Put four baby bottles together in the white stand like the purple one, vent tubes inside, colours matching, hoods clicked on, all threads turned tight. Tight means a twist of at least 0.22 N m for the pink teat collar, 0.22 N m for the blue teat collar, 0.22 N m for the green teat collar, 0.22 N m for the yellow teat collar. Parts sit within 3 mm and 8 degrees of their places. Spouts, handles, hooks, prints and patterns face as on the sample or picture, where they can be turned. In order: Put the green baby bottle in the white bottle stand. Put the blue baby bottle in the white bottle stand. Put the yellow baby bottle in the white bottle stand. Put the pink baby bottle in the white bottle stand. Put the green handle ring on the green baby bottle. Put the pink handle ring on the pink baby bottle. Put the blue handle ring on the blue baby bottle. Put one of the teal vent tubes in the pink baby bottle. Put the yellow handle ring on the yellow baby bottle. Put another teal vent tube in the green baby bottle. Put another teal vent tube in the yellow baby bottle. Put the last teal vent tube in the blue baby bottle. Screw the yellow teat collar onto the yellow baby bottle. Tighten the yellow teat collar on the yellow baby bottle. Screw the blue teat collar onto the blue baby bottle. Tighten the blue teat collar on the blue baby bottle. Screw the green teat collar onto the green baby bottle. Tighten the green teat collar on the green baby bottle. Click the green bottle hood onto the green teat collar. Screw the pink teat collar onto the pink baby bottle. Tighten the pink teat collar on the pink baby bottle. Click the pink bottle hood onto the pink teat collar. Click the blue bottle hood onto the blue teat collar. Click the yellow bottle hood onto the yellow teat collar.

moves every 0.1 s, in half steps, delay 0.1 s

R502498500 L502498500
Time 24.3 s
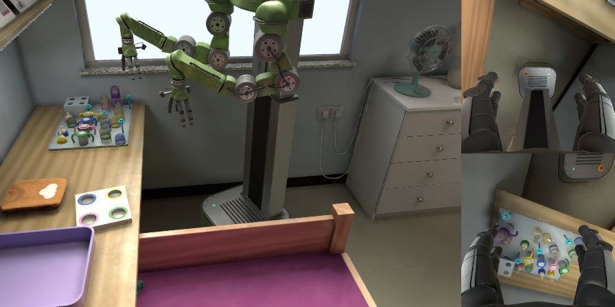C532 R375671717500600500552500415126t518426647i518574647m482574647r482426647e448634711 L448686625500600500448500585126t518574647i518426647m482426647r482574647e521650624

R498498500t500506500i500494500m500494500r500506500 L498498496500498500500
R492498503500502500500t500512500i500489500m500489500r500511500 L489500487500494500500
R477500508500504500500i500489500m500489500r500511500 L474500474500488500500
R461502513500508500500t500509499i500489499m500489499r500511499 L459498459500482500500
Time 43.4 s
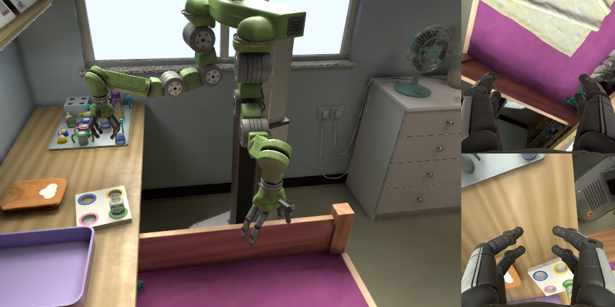C532 R370698605500600499600500492046t518469647i518531646m482531647r482469647e441651632 L533690458500600500422500437126t518574647i518426647m482426647r482574647e525651531

R464500610
R464500610502498500500
R464500610
R464500610
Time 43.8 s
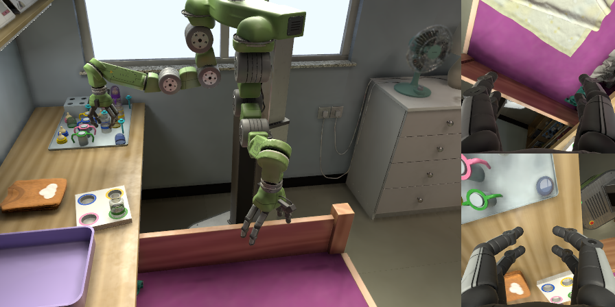C532 R363698625500600499600500493046t518469647i518531646m482531647r482469647e438650639 L533690458500600500422500437126t518574647i518426647m482426647r482574647e525651531

R464498610
R464498610e467484534
R466500610e463482537
R464500608e461484539
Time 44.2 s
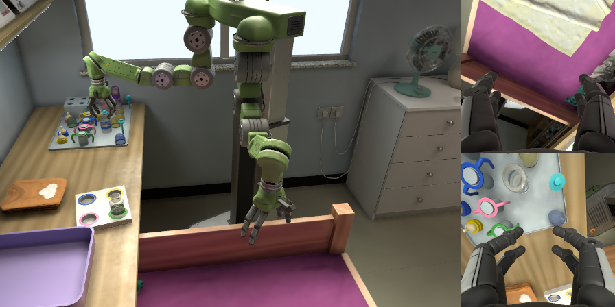C532 R354698651500600499600500493046t518469647i518531646m482531647r482469647e431647646 L533690458500600500422500437126t518574647i518426647m482426647r482574647e525651531

R466502604e459486541
R469508596e461488539
R477528570502498502500
R487542541
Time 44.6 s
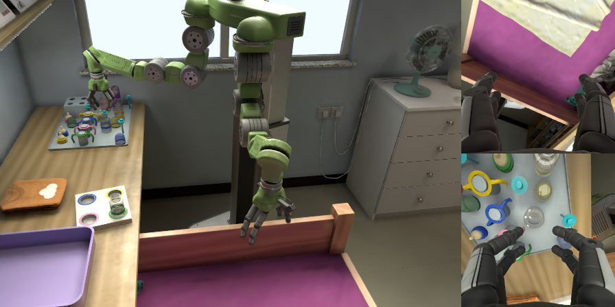C532 R346700673500600499600500493046t518469647i518531646m482531647r482469647e422644655 L533690459500600500422500437126t518574647i518426647m482426647r482574647e525651531

R495538516
R500526504
hold
hold
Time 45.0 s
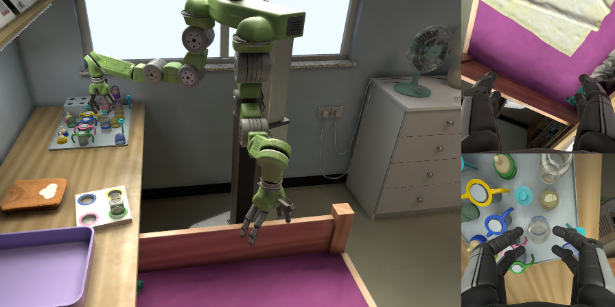C532 R345707676500600500600500494046t518469647i518531646m482531647r482469647e420647657 L533690459500600500422500437126t518574647i518426647m482426647r482574647e525651531

R502500500
hold
R502502500t500503500i500498500m500497500r500503500
R502518498t500509500i500492500m500492500r500508500
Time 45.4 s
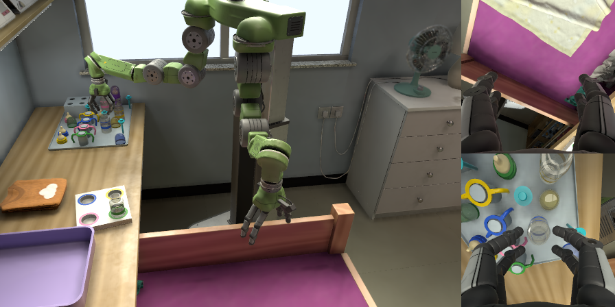C532 R345707676500600500600500494046t518469647i518531646m482531647r482469647e420647657 L533690459500600500422500437126t518574647i518426647m482426647r482574647e525651531

R504536496t500512500i500489500m500488500r500512500
R502532496t500513500i500489500m500488500r500512500
R502516498500500500500t500513500i500489500m500488500r500512500
R502504500t500506500i500489500m500489500r500511500
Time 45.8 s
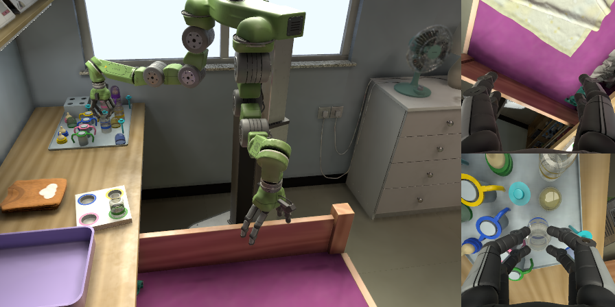C532 R345713675500600500600500494022t518482647i518521646m482520647r482480647e420650657 L533690459500600500422500437126t518574647i518426647m482426647r482574647e525651531

Rt500506500i500494500m500495500r500505500
Rt500503499i500499500m500498499r500502499
Rt500508497i500494497m500492496r500508496
Rt500511495i500487495m500485494r500514494
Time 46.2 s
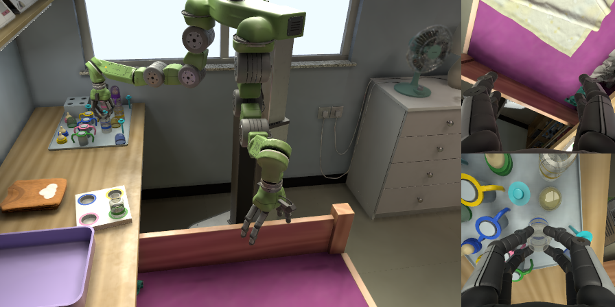C532 R345713675500600500600500494014t519486648i518516647m482516647r482485647e420650657 L533690459500600500422500437126t518574647i518426647m482426647r482574647e525651531

Rt500513494i500483493m500482492r500516493
Rm500483493
Rt499511495
Ri500486494
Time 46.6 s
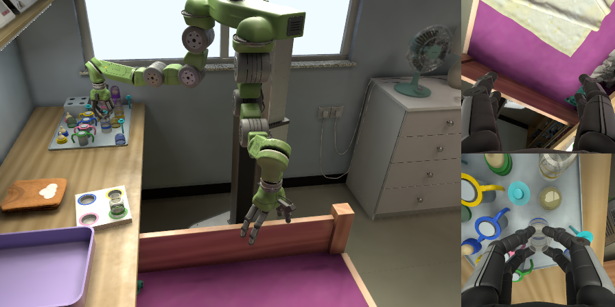C532 R345714675500600500600500494010t519489646i518514646m482514646r482488646e420650657 L533690459500600500422500437126t518574647i518426647m482426647r482574647e525651531

hold
R502492500
R502486500
R502476500
R502470502
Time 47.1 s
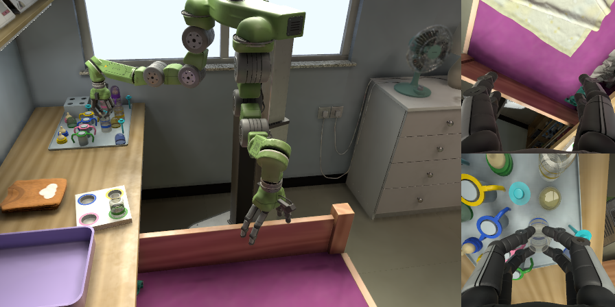C532 R345712675500600500600500494009t519489646i518514646m482514646r482488646e420649657 L533690459500600500422500437126t518574647i518426647m482426647r482574647e525651531

R502470502
R502476500
R500484500
hold
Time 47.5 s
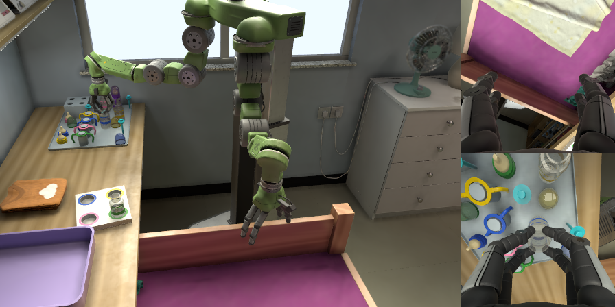C532 R345706675500600500600500494009t519489646i518514646m482514646r482488646e420647657 L533690459500600500422500437126t518574647i518426647m482426647r482574647e525651531

hold
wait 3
R504498498
hold
hold
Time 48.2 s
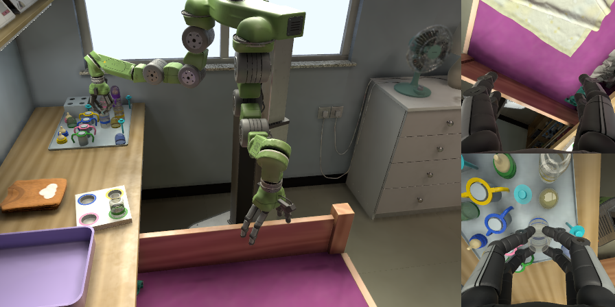C532 R345706675500600500600500494009t519489646i518514646m482514646r482488646e420647657 L533690459500600500422500437126t518574647i518426647m482426647r482574647e525651531

hold
R502488500
R502474496
R505454484i501485493m501485494r501514494
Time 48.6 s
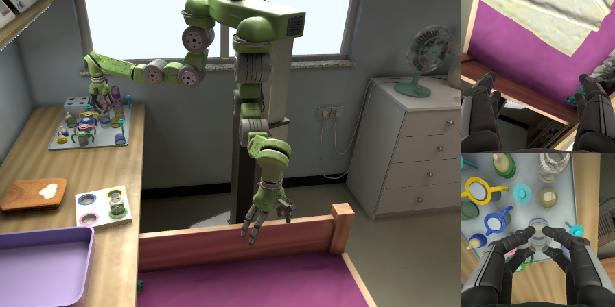C532 R346706675500600500600500494009t519489646i518514646m482514646r482488646e420647657 L533690459500600500422500437126t518574647i518426647m482426647r482574647e525651531

R507444466
R511456433500496500500
R517480403
R518494389500496498500
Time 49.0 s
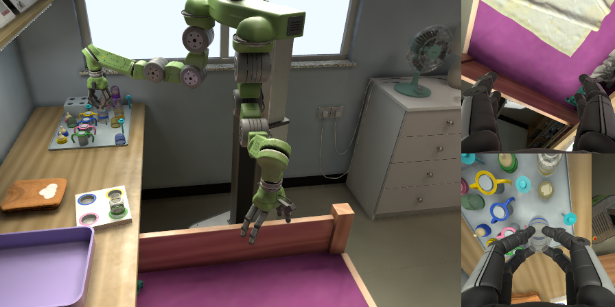C532 R346696670499600500600501494009t519489646i518514646m482514646r482488646e422643653 L533690459500600500422500437126t518574647i518426647m482426647r482574647e525651531

R519498387498494498500
R516498389498494500500
R518498389498496500500e515502459
R518498389498496500500e511500461
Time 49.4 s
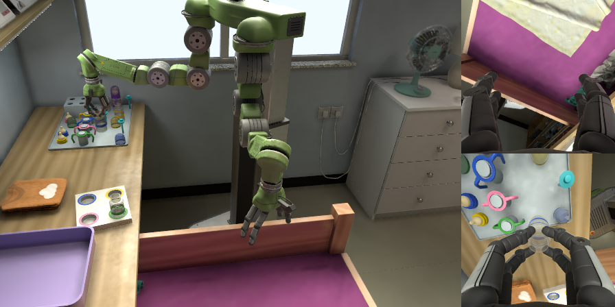C532 R350695643500600500600500499009t519489646i518514646m482514646r482488646e427646644 L533690458500600500422500437126t518574647i518426647m482426647r482574647e525651531

R518500389498496500500e505502460
R516500389500494500500i501486494m501485494r501513495
R516498389500494500500i501486494m501485494r501513495
R516498389498496500500i501486494m501485494r501514495
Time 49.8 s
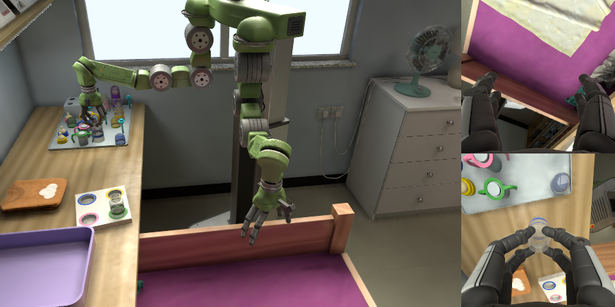C532 R354695619500600501600500502009t519489646i518514646m482514646r482488646e428646635 L533690458500600500422500437126t518574647i518426647m482426647r482574647e525651531

R518498389498496500500i501486494m501485494r501514494
R518498389498494500500
R518498389498494500500i501486494m501485494r501514494
R516498389498496500500i501486494m501485494r501514494
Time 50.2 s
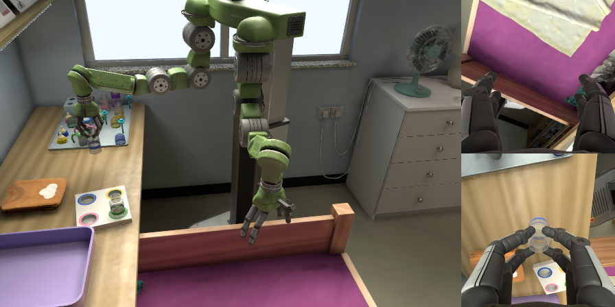C532 R358695595500600501600500506009t519489646i518514646m482514646r482488646e427646625 L533690458500600500422500437126t518574647i518426647m482426647r482574647e525651531

R516498389498496500500i501486494m501485494r501514494
R518498389498496500500i501486494m501485494r501514494
R518500391498494502500i501486494m501485494r501514494
R516498391498494502500i501486494m501485494r501514494
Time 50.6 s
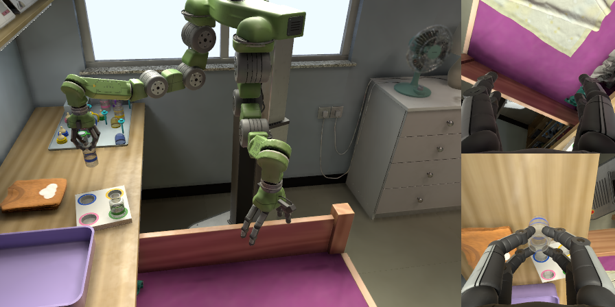C532 R362695570501600501600499509009t519489646i518514646m482514646r482488646e424644613 L533690458500600500422500437126t518574647i518426647m482426647r482574647e525651531

R516498391498496502500i501486494m501485494r501514494
R516500389498496500500i501486494m502485494r502514494
R516508397498496500500i502486494m502485494r502514494
R510530423498496502500i502486494m502485494r502514494
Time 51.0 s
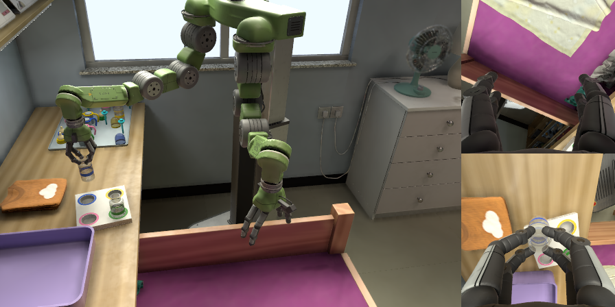C532 R366695546501600501599499513009t519489646i518514646m482514646r482488646e421639599 L533690458500600500422500437126t518574647i518426647m482426647r482574647e525651531

R505550454i502486494m502485494r502514494
R503548482i502486494m502485494r502514494
R500532498i502486494m502485494r502514494
R500516504i502486494m502485494r502514494
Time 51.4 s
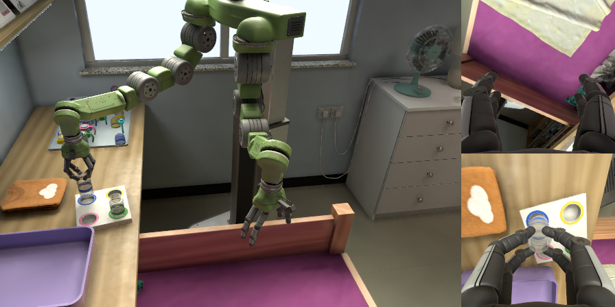C532 R368704534500600501599500514009t519489646i518514646m482514646r482488646e420637590 L533690458500600500422500437126t518574647i518426647m482426647r482574647e525651532

Ri502486494m502485494r502514494
Ri502486494m502485494r502514494
R500498504i502486494m502485494r502514494
Ri502486494m502485494r502514494
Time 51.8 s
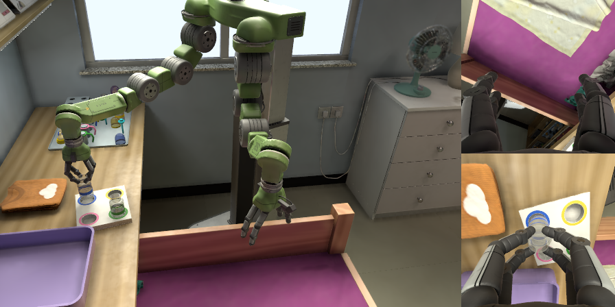C532 R368706534500600500599500514009t519489646i518514646m482514646r482488646e420638590 L533690458500600500422500437126t518574647i518426647m482426647r482574647e525651532

Ri502486494m502485494r502514494
R500498506i502486494m502485494r502514494
Ri502486494m502485494r502514494
R502498506i502486494m502485494r502514494
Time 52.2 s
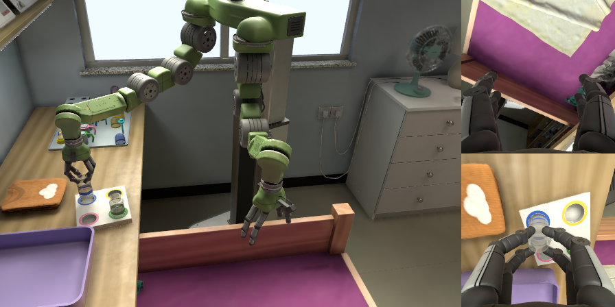C532 R367706534500600500599500514009t519489646i518514646m482514646r482488646e420638591 L533690458500600500422500437126t518574647i518426647m482426647r482574647e525651532

Ri502486494m502485494r502514494
Ri502486494m502485494r502514494
Ri502486494m502485494r502514494
R500502502i502486494m502485494r502514494
R498506500i502486494m502485494r502514494
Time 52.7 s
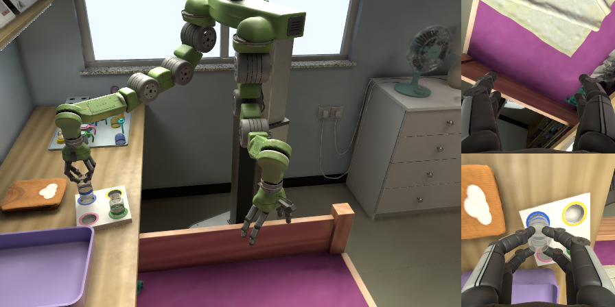C532 R367706534500600500599500514009t519489646i518514646m482514646r482488646e420638591 L533690458500600500422500437126t518574647i518426647m482426647r482574647e525651531

R498512500i502486494m502485494r502514494
R500516502i502486494m502485494r502514494
R502520504i502486494m502485494r502514494
R502520504t498510496i502486494m502485494r502514494
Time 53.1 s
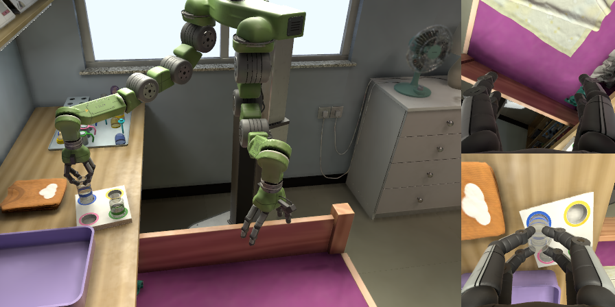C532 R367708534500600500599500514009t519489646i518514646m482514646r482488646e419638590 L533690458500600500422500437126t518574647i518426647m482426647r482574647e525651532

R502516502i502486494m502485494r502514494
R502514504i502486494m502485494r502514494
R502510504i502486494m502485494r502514494
Rt499511495i502486494m502485494r502514494
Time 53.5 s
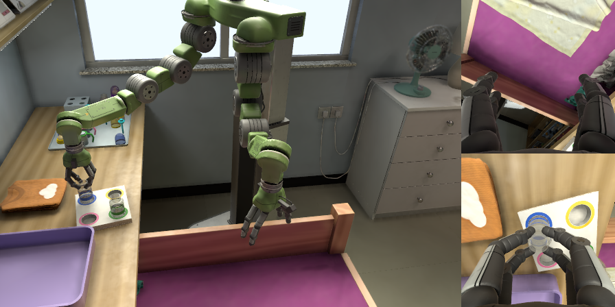C532 R367713534500600500599500514010t518488646i518514646m482514646r482488646e419639590 L533690458500600500422500437126t518574647i518426647m482426647r482574647e525651532

Ri502486494m502485494r502513494
Ri502486494m502485494r502513494
Ri502486493m502485494r502513494
R500500502t499505498i501493497m501492497r501507497
R500502502t500499500i500499500m500499500r500500501
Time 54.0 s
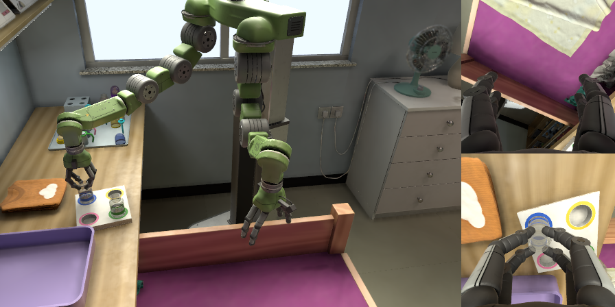C532 R367713534500600500599500514009t518489646i518514646m482514646r482488646e419639590 L533690458500600500422500437126t518574647i518426647m482426647r482574647e525651531

Ri500501500m500501500r500499500
Rt500498500i500501500m500501500r500499500
R502496504t500498500i500502500m500502500r500498499
R502486504t500497500i500502500m500503500r500497500
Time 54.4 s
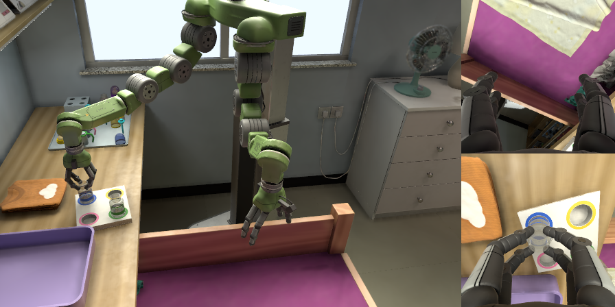C532 R367713534500600500599500514013t519487646i518516646m482516646r482486646e419638590 L533690458500600500422500437126t518574647i518426647m482426647r482574647e525651531

R502466504t500489500i500510500m500509500r500490500
R502444506t499482499i500517500m500517500r500483500
R500434524t499483499m500514500r500483500
R498438556t500492500i500508501m500508500r500490500
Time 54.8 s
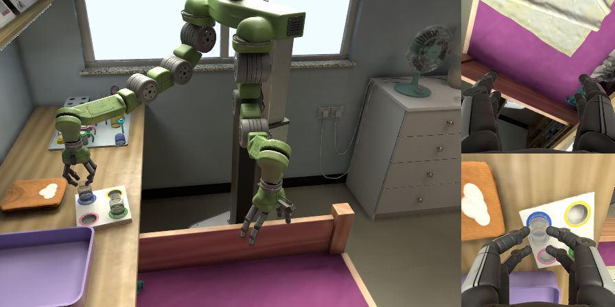C532 R367707534500600500599500514031t519476647i518524646m482524646r482478646e420638591 L533690458500600500422500437126t518574647i518426647m482426647r482574647e525651531

R497458588i500501500r500497500
R496480608
R493496618i500499500
R493500620
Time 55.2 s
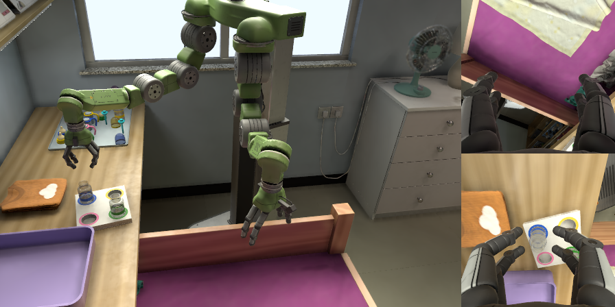C532 R366698549499600499599501514047t519468646i518531646m482532646r482468646e423643602 L533690458500600500422500437126t518574647i518426647m482426647r482574647e525651532

R493500620
R493502618
R493502618502502498500
R493502620
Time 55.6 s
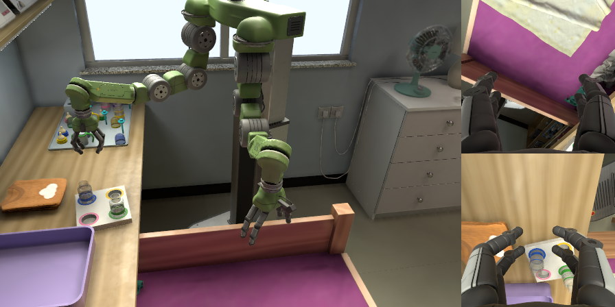C532 R364698574499600499599501514047t519468646i518531646m482532646r482468646e428649617 L533690458500600500422500437126t518574647i518426647m482426647r482574647e525651531

R493500620
R495500620
R495502618
R493502618
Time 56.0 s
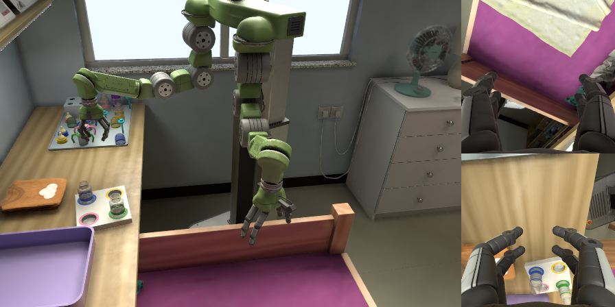C532 R362697599500600499599500514047t519468646i518531646m482532646r482468646e432651629 L533690458500600500422500437126t518574647i518426647m482426647r482574647e525651531

R493500618
R493500616
R495500616500502500500
R495502616
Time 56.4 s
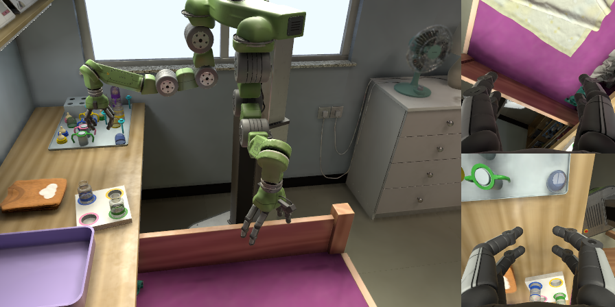C532 R361698620500600499599500514047t519468646i518531646m482532646r482468646e435651638 L533690458500600500422500437126t518574647i518426647m482426647r482574647e525651531

R493500616
R493500616
R493498616
R495500616502502500500
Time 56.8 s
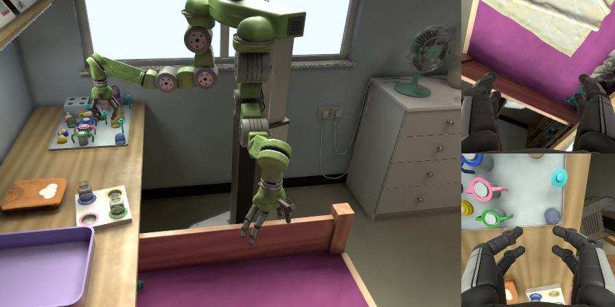C532 R359698648500600499599500513047t519468646i518531646m482532646r482468646e434651646 L533690458500600500422500437126t518574647i518426647m482426647r482574647e525651531

R495500614
R495498616
R493498616
R493500614
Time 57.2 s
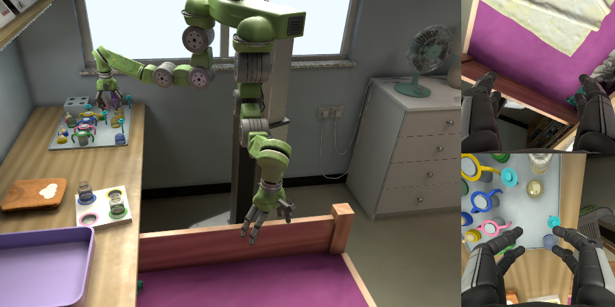C532 R357698672500600499599500512047t519468646i518531646m482532646r482468646e431648654 L533690459500600500422500437126t518574647i518426647m482426647r482574647e525651531

R495502612
R496506610
R497518594502502500500
R497534568
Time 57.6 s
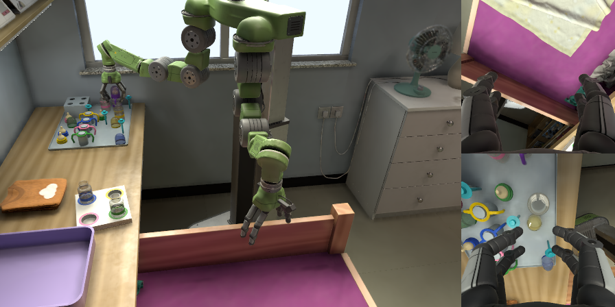C532 R355699696500600499599500512047t519468646i518531646m482532646r482468646e425645665 L533690459500600500422500437126t518574647i518426647m482426647r482574647e525651531

R499540540
R501534518
R502520504
R502506500
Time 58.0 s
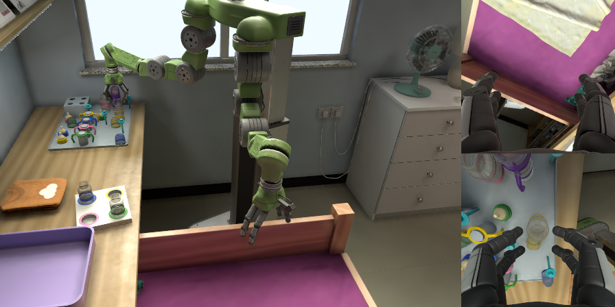C532 R355706707501600499599499511047t519468646i518531646m482532646r482468646e422647670 L533689459500600500422500437126t518574647i518426647m482426647r482574647e525651531

hold
hold
hold
hold
R500498496
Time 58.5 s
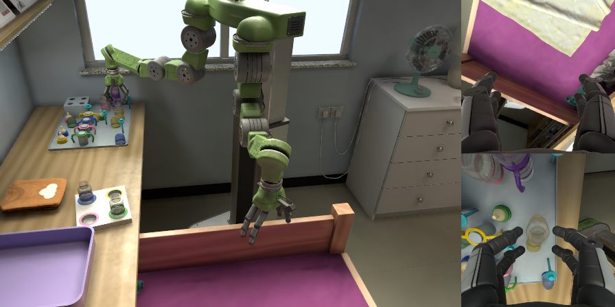C532 R355707707500600500599500511047t519468646i518531646m482532646r482468646e422647670 L533690459500600500422500437126t518574647i518426647m482426647r482574647e525651531

R502498496
hold
hold
hold
R500518500t500505500i500495500m500495500r500505500
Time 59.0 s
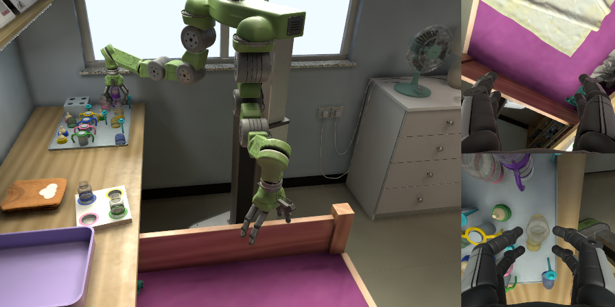C532 R355707706500600500599500511047t519468646i518531646m482532646r482468646e422648670 L533690459500600500422500437126t518574647i518426647m482426647r482574647e525651531

R500536500t500511500i500489500m500489500r500511500
R502532500t500512500i500488500m500489500r500512500
R502516500t500512500i500488500m500488500r500512500
Rt500512500i500488500m500488500r500512500
